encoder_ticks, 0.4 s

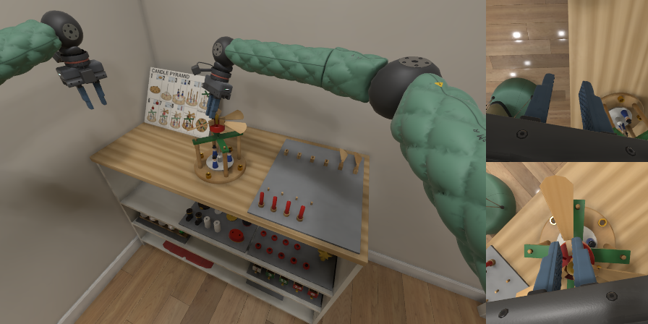R joints 96 1 -95 64 119 -82 104, 824 277 263, -28 25 -93, 68 73 -1, 14. L joints 88 76 -75 97 91 -103 -97, 715 630 320, 0 0 -100, 88 -47 0, 31. Torso joints 673. Base. Head 11 40. Camera 148 25 641, 75 15 -65, 19 -98 0
3141,2054,966,2774,3399,1113,3234,14,3048,2915,1197,3150,3080,881,941,31,673,0,0,2048,2176,2501

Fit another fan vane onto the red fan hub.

3174,2120,952,2833,3371,1081,3187,24,3048,2914,1197,3149,3079,880,941,31,673,0,0,2048,2175,2501
